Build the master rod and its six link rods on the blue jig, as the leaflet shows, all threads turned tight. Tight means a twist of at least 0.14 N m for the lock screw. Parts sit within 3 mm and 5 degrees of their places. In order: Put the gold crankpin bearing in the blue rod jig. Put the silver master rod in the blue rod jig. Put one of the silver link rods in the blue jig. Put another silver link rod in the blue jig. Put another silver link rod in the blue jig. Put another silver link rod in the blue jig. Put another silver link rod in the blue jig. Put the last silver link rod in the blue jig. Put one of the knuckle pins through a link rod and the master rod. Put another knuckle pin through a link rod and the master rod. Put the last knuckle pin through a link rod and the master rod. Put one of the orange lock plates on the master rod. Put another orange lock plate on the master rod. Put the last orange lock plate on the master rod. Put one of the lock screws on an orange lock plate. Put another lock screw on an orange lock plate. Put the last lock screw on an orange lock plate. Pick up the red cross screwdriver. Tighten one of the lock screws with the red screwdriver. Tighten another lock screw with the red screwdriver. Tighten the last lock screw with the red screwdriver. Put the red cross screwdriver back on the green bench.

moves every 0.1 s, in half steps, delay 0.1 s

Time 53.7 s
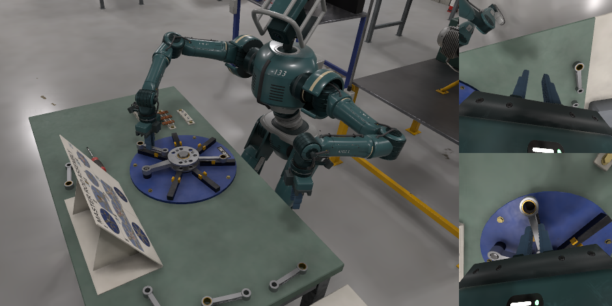C537 R435728554500600500535501594014e450649624 L562707462499600500509500400028e632666489

R502508499
R506502498
R509500498
R510500497
R509500495
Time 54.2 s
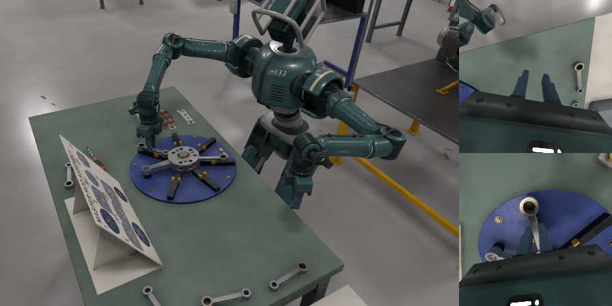C537 R436729554500600499535501594014e450649624 L562707462499600500509500400028e632666489

R512498496
R512498496
R510498497
R510500497
R511500494
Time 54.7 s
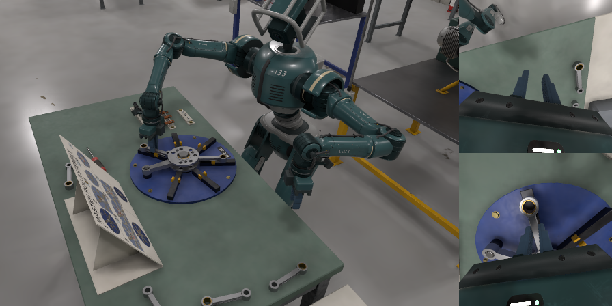C537 R439729553500600499535501594014e451649623 L562707462499600500509500400028e632666489

R511498494
R512498496
R510498497
R510500497
R512500496
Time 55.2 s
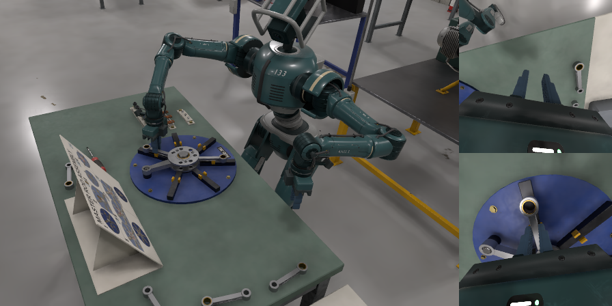C537 R441729552500600499535501594014e451648622 L562707462499600500509500400028e632666489

R512498496
R507498497
hold
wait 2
R502500499500502500514
hold
